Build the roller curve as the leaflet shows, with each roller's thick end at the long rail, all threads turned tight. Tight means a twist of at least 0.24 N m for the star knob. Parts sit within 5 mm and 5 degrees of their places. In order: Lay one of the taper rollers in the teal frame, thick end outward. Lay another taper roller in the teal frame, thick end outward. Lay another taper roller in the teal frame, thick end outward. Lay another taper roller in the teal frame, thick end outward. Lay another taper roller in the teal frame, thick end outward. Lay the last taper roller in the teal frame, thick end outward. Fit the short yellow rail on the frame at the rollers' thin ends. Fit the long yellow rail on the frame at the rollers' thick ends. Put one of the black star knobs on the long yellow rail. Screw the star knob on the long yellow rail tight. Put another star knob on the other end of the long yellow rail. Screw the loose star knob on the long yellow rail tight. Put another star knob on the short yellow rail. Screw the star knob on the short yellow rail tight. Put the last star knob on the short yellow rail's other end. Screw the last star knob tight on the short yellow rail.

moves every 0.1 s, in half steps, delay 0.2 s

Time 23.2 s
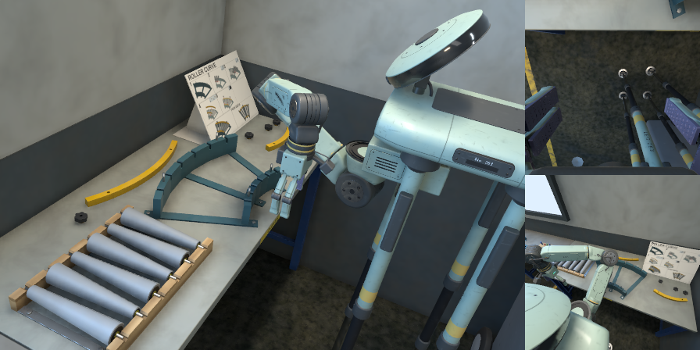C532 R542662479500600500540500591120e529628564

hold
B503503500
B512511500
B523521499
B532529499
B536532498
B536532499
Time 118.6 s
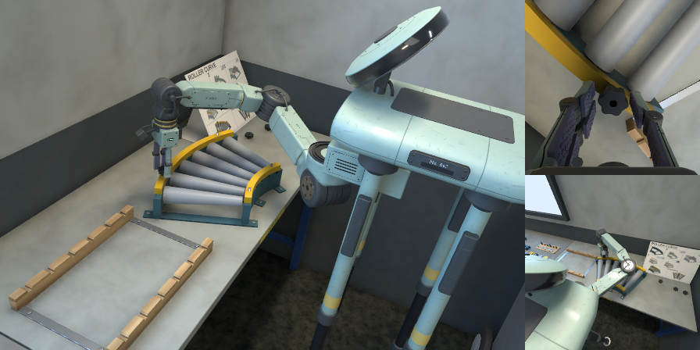C532 R454694551500600500569500428044e531650595

R500500500500376500500e500500500
R500500500500374500500e502498501
R500498500500376500500
R500500500500374500500e500498500
R498502499500376500500e502492499
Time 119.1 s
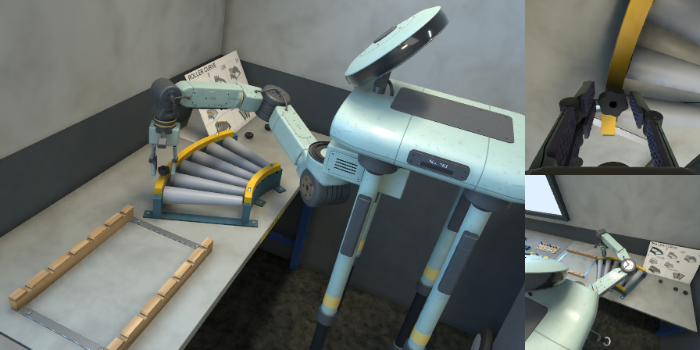C532 R455694551500600500592500539044e531650595

R500500500500376500500
R500500500500384500480e498510501
R499500502500424500500
Re502490499
hold
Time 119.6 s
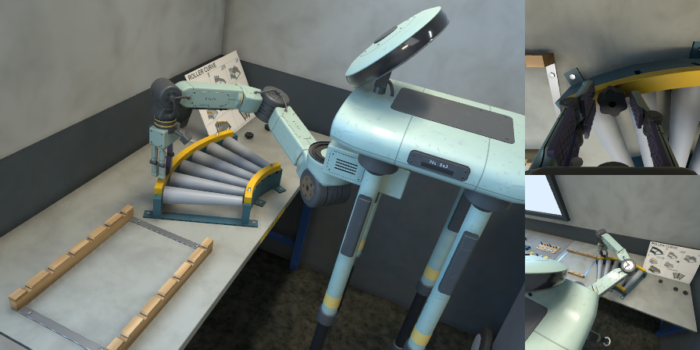C532 R454694551500600500521500598038e531650595

hold
hold
R500500500500508500500
R500500500500548500500
R500500500500594500500
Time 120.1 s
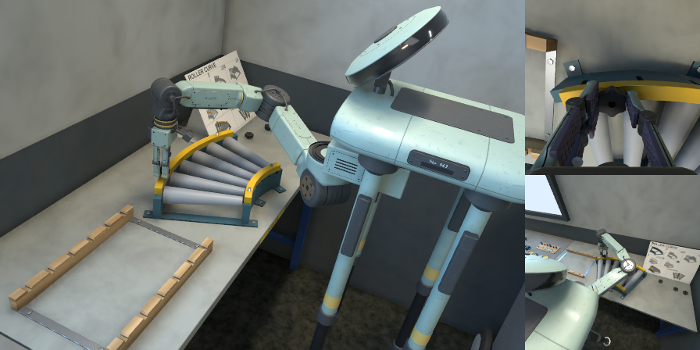C532 R454694551500600500520500598034e532649595

R500500500500622500500
R500500500500624500500
R500500500500626500500
R500500500500624500500
R500500500500624500500e506476493
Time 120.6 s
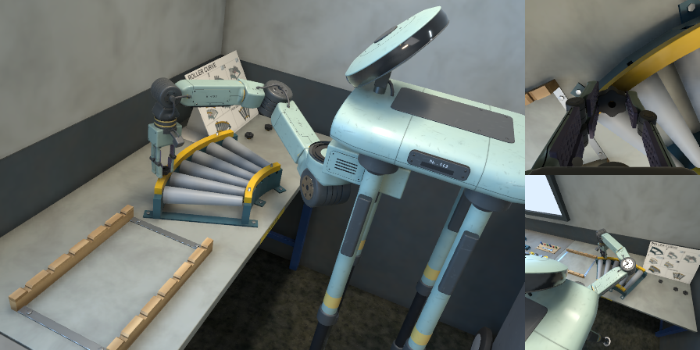C532 R454694551500600500592500539034e534642593

R498500499500624500500e501494498
R498500499500628500500
R498500499500626500500e498506501
R498500501500626500500
R498500501500624500500e498508501
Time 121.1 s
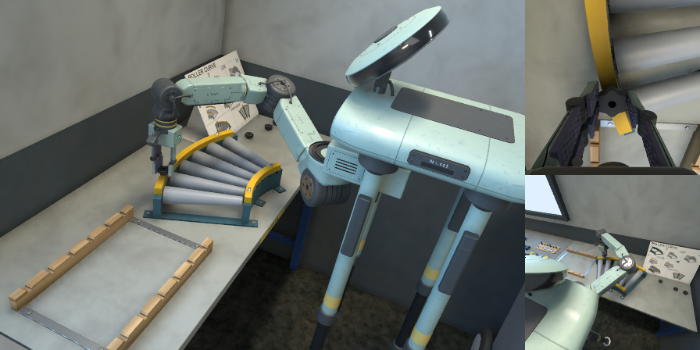C532 R455694551500600500576500435034e535639593

R498500501500624500500e498500499
R498500501500628500500e498506501
R498500501500626500500e498502499
R498500501500626500500e500500500
R497500503500628500500e499504502
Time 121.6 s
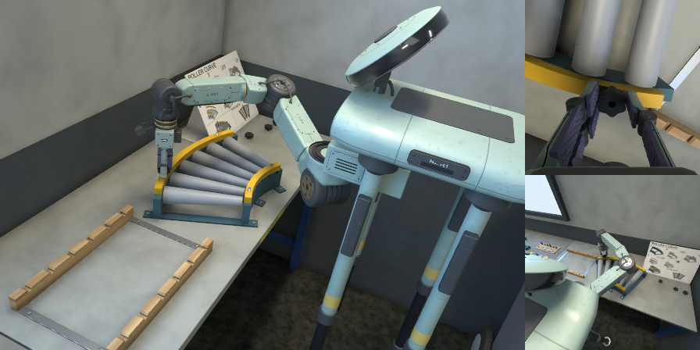C532 R455694550500600500478500402034e534639593

R497500503500628500500
R497500503500628500500e500502500
R499500504500628500500e500500500
R499500504500626500500e499504502
R499500504502626501500e499504502
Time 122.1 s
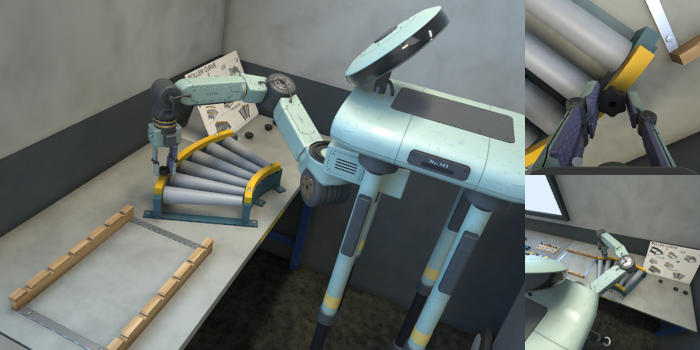C532 R454694550500600500403500477034e534639592

R499500504502626501500
R501500502500618500510
R501500502500578500509
R501500502500532500500
hold
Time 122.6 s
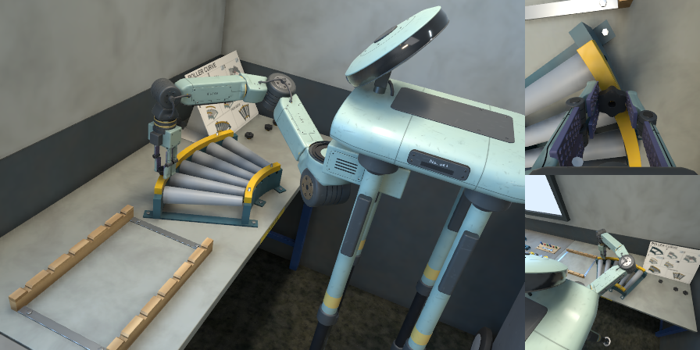C532 R454694551500600499426500568038e535636592

hold
hold
R500500500500450500500
R500500500500400500500
R500500500502374501500
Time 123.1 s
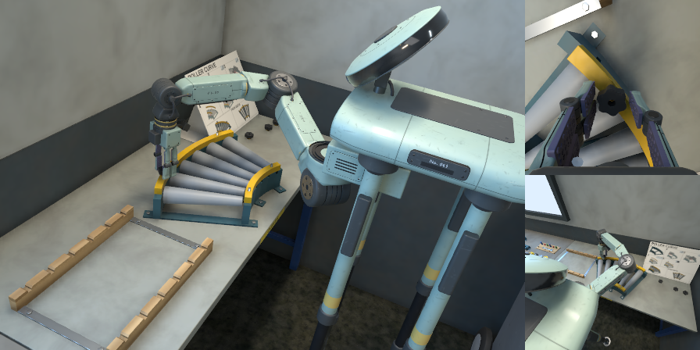C532 R455694551500600500415500553043e535636592

R498500499502372501500e487540509
R500500500500374500500
R500502500500372500500
R500500500500374500500
R500500500500374500500
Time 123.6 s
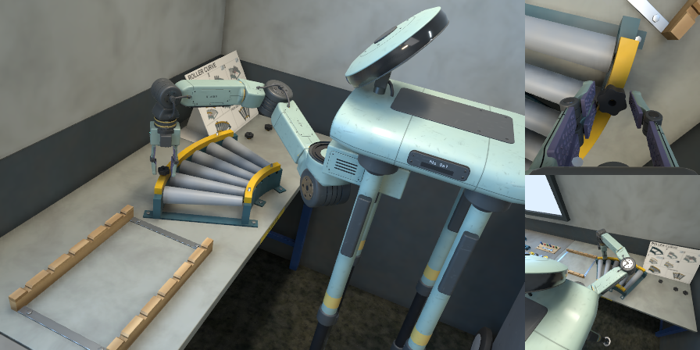C532 R454694551500600500416500446043e533646594

R500500500500374500500e493516502
R500500500502372501500e498500499
R500500500502370501500
R500500500500372500500e502500501
R500502500500374500500e501492498
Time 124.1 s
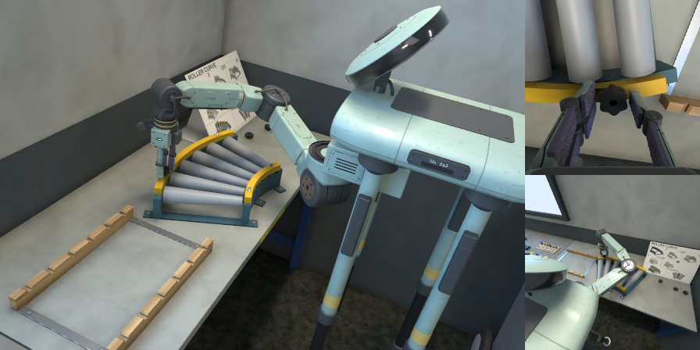C532 R454694551500600500500500400043e532649595

R500500500500372500500
R500500500500372500500e499508502
R500500500500372500500e500500500
R500500500500374500500
R500500500500372500500e499494498
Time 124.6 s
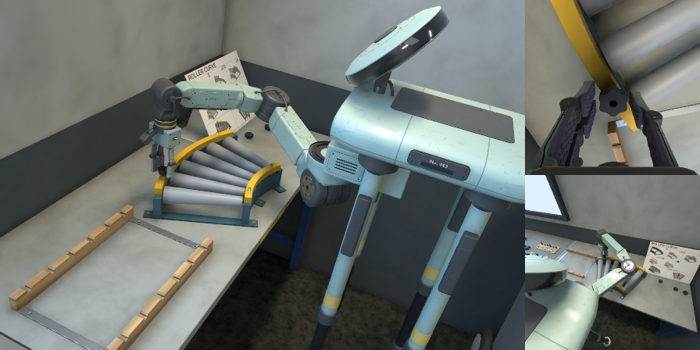C532 R454694551500600500594500466043e532649595

R500500500500372500500e502492499
R500498500500372500500
R500500500500372500500e500498500
R500502500500374500500e501492498
R500500500500372500500
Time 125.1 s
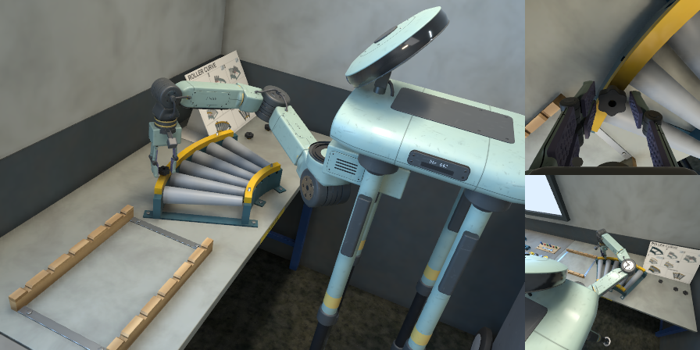C532 R454694551500600500579500561043e532650595

R500500500500380500481
R500500500500424500500
R500500500500468500500
hold
hold
